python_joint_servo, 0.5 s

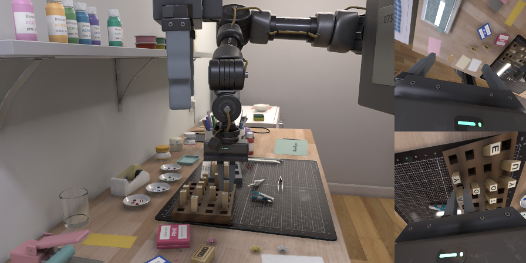R joints 98 12 -125 104 -56 1 -81, 479 -124 783, 0 0 -100, 99 -16 0, 14. L joints 131 28 -128 90 -75 35 144, 559 298 1071, 0 0 -100, 0 -100 0, 110. Torso joints 678. Base. Camera 537 675 1106, 2 -98 -22, -100 -2 -2
right.servo_j([1.717, 0.212, -2.188, 1.811, -0.970, 0.011, -1.422])
right.gripper.move(0.014)
left.servo_j([2.286, 0.497, -2.230, 1.571, -1.304, 0.615, 2.520])
left.gripper.move(0.110)
torso.move(0.678)
base.move(0.000, 0.000, 0.000)

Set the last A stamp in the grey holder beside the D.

right.servo_j([1.842, 0.409, -2.153, 1.959, -1.043, 0.067, -0.943])
right.gripper.move(0.010)
left.servo_j([2.288, 0.493, -2.230, 1.566, -1.306, 0.619, 2.516])
torso.move(0.676)
